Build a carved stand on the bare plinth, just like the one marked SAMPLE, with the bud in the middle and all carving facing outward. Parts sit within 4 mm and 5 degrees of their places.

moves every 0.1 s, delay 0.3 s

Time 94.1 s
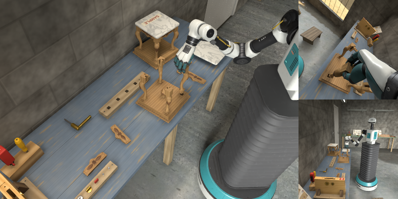C552 R546753501500600500441500419026t515525624i521566626m504567626r488560622l472562609e625746523

hold
hold
R501499499
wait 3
R502498499
R504498499
R506499499500500501500
R506500499
R504502499
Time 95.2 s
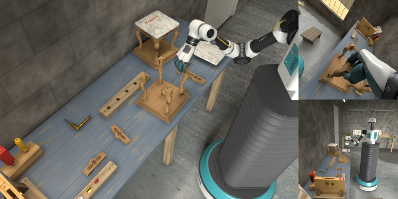C552 R547753501500600500441500419026t514525624i521566626m504567626r488560622l472562609e626746523

R502503499
R500505499
R500505499
R500505499
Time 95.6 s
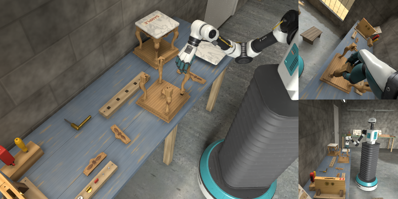C552 R548754501499600500441499419026t514525624i521566626m504567626r488560622l472562609e628747524

R501504498
R501504498
R501504499
R501504499
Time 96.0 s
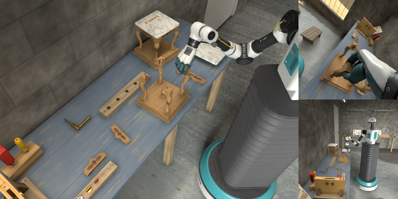C552 R548757501499600500441499419026t514525624i521566626m504567626r488560622l472562609e629747524

R501504499
R500505499
R500505499t504530489
R501504499
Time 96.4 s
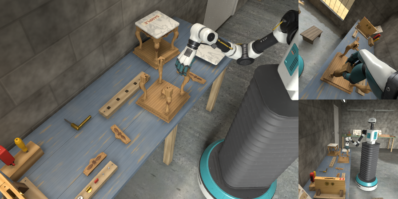C552 R548759501499600500441499419026t514525624i521566626m504567626r488560622l472562609e630748523

R501503499500500500500
hold
hold
R501498499
